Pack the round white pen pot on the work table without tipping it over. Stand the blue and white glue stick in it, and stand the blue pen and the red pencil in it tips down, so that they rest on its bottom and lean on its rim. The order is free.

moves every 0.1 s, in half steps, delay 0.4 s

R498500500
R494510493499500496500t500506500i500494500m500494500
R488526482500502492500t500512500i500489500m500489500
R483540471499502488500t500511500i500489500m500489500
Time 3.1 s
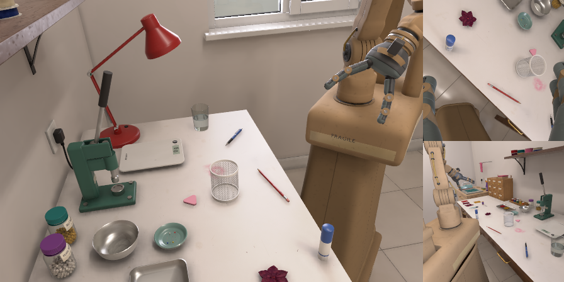C531 R567569403437573473427457553106t500437622i510562623m490562623e602512469

R479554462499502484500t500510499i500490499m500490499
R476568454494502481500t500507499i500490499m500490499
R474580446491502477500t500506500i500489500m500489500
R471588443489504476500t500505500i500488500m500488500
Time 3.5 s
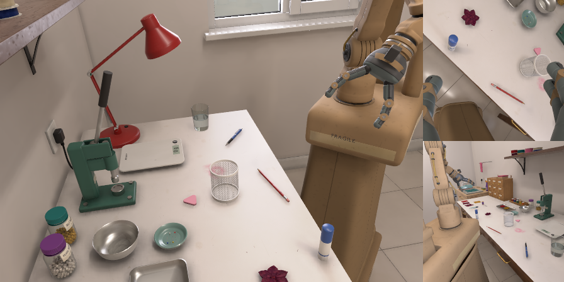C531 R566573400440575473426460553095t500445623i510554624m490554624e602513467

R471594441485504477500t500506500i500488500m500488500
R474594444483504479500t500507500i500489500m500489500
R475590452484504481500t500508500i500495500m500495500
R479580462484504485500t500509500i500496500m500496500
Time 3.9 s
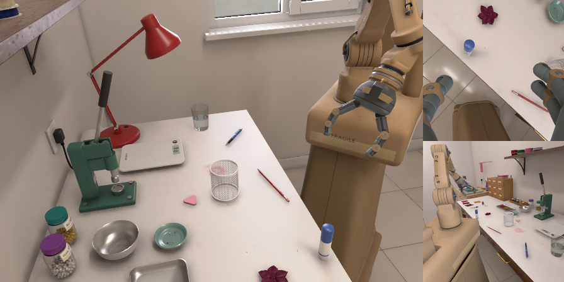C531 R561588389451582471422474556074t500454622i510542623m490542623e598518455

R485568470487504488500t500509500i500497500m500497500
R490556482490502492500t500498500i500498500m500498500
R494542489493500495500t500508499i500491499m500491499
R497524495t500503500i500499500m500499500
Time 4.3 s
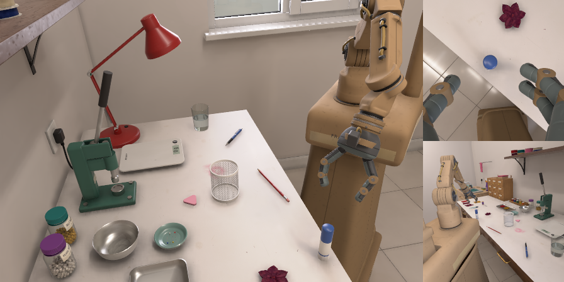C531 R556609378463585464421492561055t500462622i510531623m490531623e590529442

R498510500498500498500t500508499i500495499m500495499
Rt500501500i500503500m500503500
hold
hold
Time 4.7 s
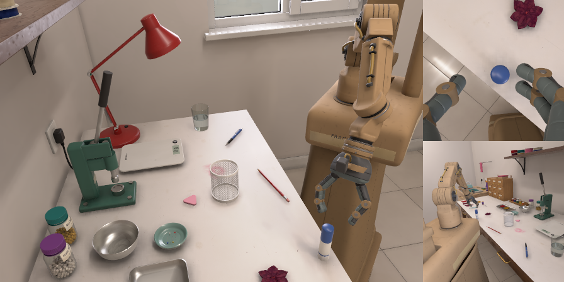C531 R555620374466585459422499563044t500468622i510526623m490526623e587537437

hold
hold
R496498501
hold
hold
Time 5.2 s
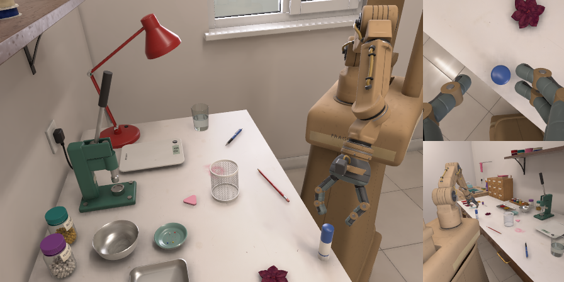C531 R555620374467585459422500563043t500471622i510528623m490528623e586538436

R498502500
R495514503t500502500i500499500m500499500
R489528506t500504500i500497500m500497500
R489534505t500502500i500498500m500498500
R492536502t500501500i500499500m500499500
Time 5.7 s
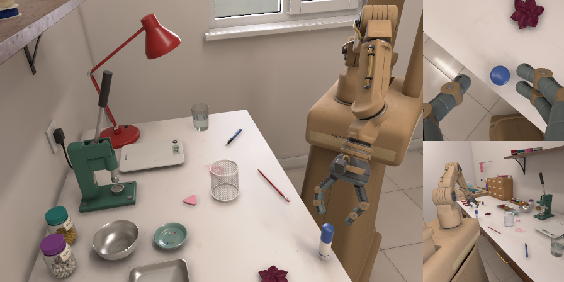C531 R554620374467585459422500563043t500471622i510528623m490528623e586538436

R494528499t500505499i500496500m500496500
R495520497t500501500i500500501m500500501
Rt500504500i500497500m500497500
R498502500t500500501i500499500m500499500
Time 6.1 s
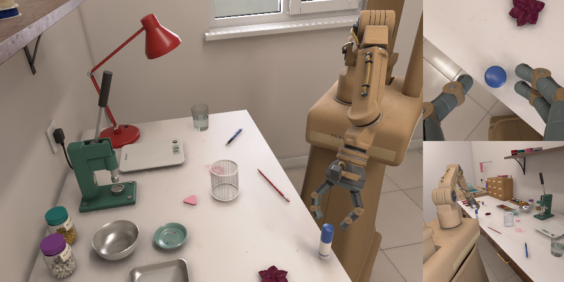C531 R553625375467585459422500563039t500473622i510527623m490527623e585541435

Rt500503499i500497499m500497499
Rt500502500i500498500m500498500
Rt500507500i500493500m500493500
Rt500510500i500489500m500489500
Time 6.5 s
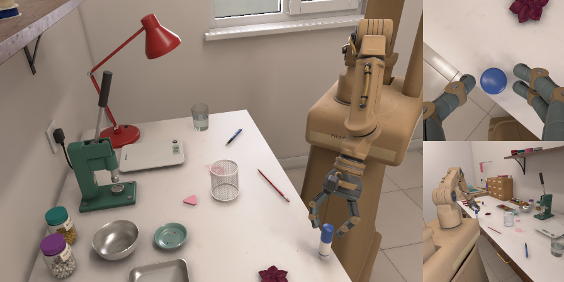C531 R552630374467585459422500563035t500476622i510525623m490525623e584545434

Rt500502500i500498500m500498500
Rt500506498i500495499m500495499
Rt500509497i500494498m500494498
Rt500510497i500493498m500493498
Rt500509497i500492498m500492498
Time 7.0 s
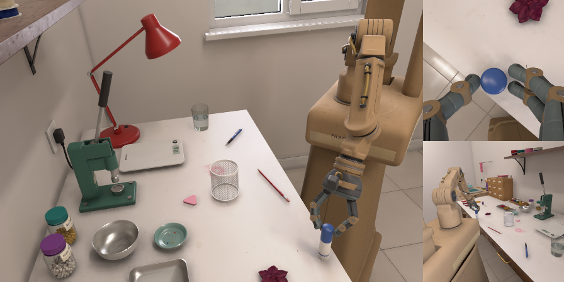C531 R552630374467585459422500563022t500482622i510518623m490518623e584545434

hold
hold
R497482503502500502500t500509497
R495462505503502503500
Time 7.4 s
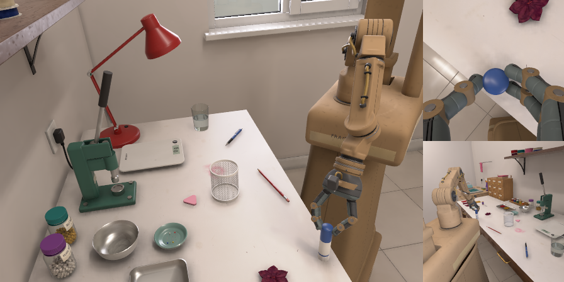C531 R552630374467585459422500563018t500485622i510517623m490517623e584545434

R486446513503506503500
R475438526505510503500
R459434539506518501500
R446436553506524499500
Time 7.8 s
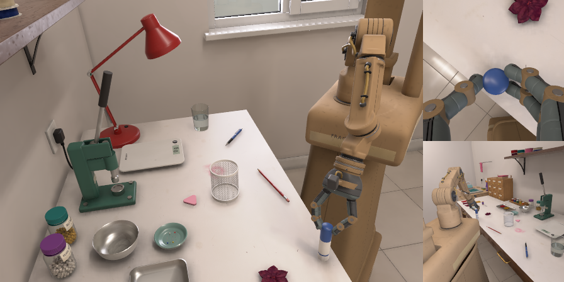C531 R552629374466585459422499563018t500485622i510517623m490517623e584544434

R436442563505530497500
R429450571505534497500
R424458576503536497500
R421466579502538498500
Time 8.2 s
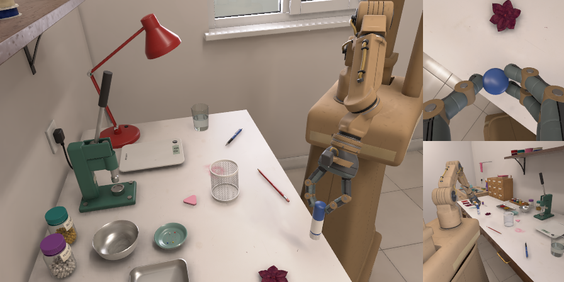C531 R547616380462585465427496569018t500484622i510517623m490517623e584535439

R419474579502540498500
R419478579502542498500
R419484579500542498500
R419488579498540500500
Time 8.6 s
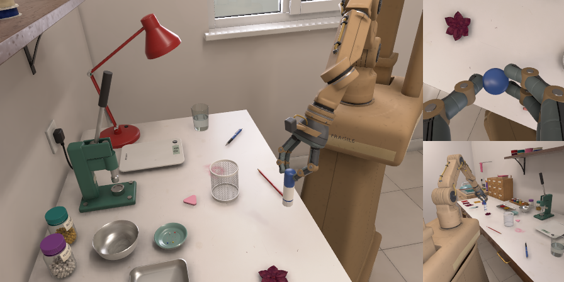C531 R532605395457587477445495584018t500484622i510517623m490517623e580528447

R422492576498538502500
R427496571499536504500
R437502561499532504500
R449506550499526504500
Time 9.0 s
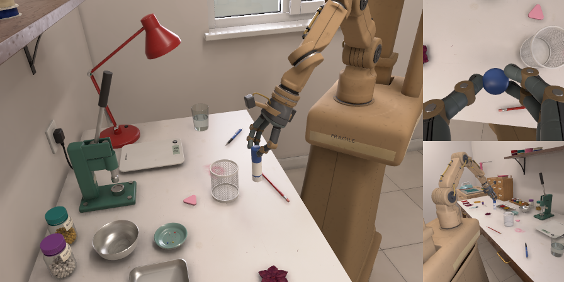C531 R516600412455589490472497596018t500484622i510517623m490517623e574527453

R463510537499518504500
R475512524498512502500
R486508513
hold
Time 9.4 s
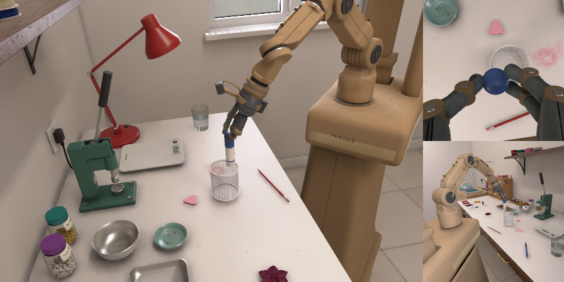C531 R501599427452588500498499600018t500484622i510517623m490517623e567530457

hold
hold
R500522500500502502500
R500548500
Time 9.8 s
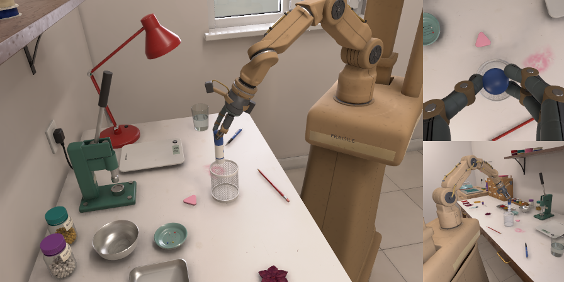C531 R495601433451587504507500600018t500484622i510517623m490517623e564532458

R498568498
R498580500
R500580500
R500572500
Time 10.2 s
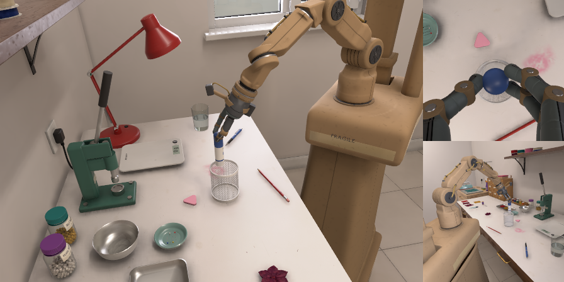C531 R495604433451587504508500600018t500484622i510517623m490517623e564533458

R500558500
R500542502
R498524502
R498512500t500507498i500494498m500494498
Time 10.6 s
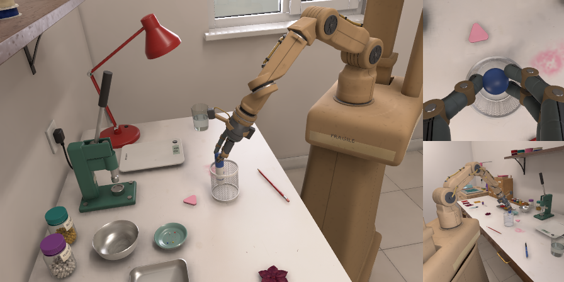C531 R495621433451587505508499600018t500484622i510517623m490517623e560540455

Rt500502499i500498499m500498499
Rt500499500i500501500m500501500
Rt500499500
Rt500498500i500502500m500502500
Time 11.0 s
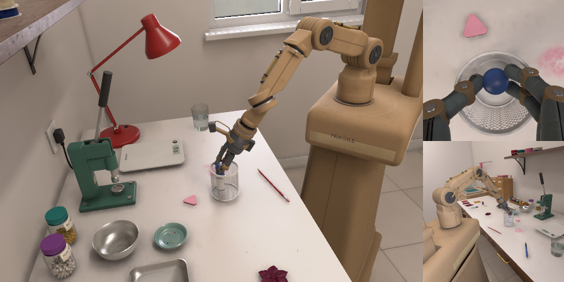C531 R495629433451587504508500600018t500484622i510517623m490517623e558546454

Ri500502500m500502500
hold
Rt500499500
hold
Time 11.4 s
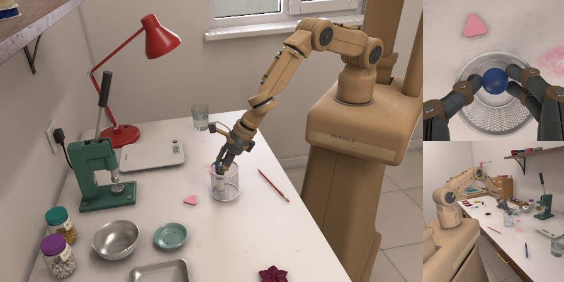C531 R495629433451587504508500600021t500482622i510518623m490518623e557546453

hold
R500490500
R500478500
R498468500t500499500
R498466502
R500470502
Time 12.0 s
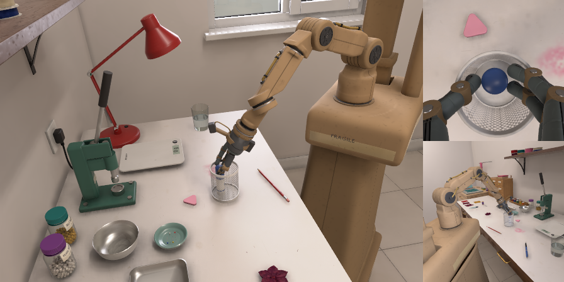C531 R495629433450587504508500600025t500481622i510520623m490519623e557546453

R500476500
R498486498
R498496500
hold
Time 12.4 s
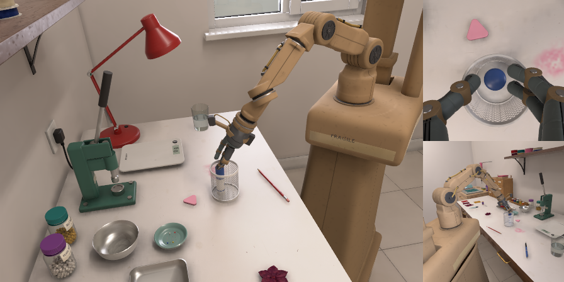C531 R495623433450587504508500600025t500480622i510520623m490520623e559542455

hold
hold
Rt500494502i500506502m500506502
Rt500479505i500520504m500520504
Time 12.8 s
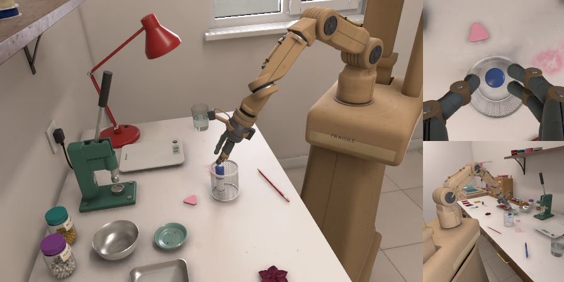C531 R495619433451587504508500600026t500480622i510520623m490520623e560540455

Rt500469503i500534502m500534502
Rt500466498i500535498m500535498
Ri500526496m500526496
Rt500485496
hold
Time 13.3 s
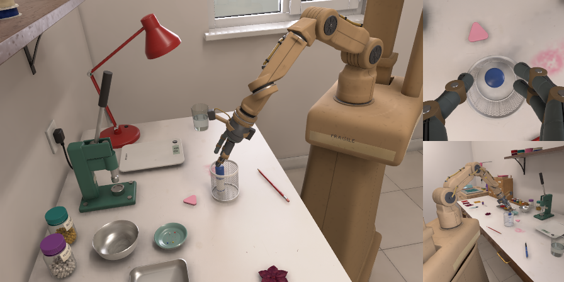C531 R495620433451587504508500600049t500468626i510531627m490531627e560540455

hold
R502498518497510497500t500502500i500498500m500498500
R506494538496518493500t500508500i500492500m500492500
R510496553495526489500t500512500i500489500m500489500
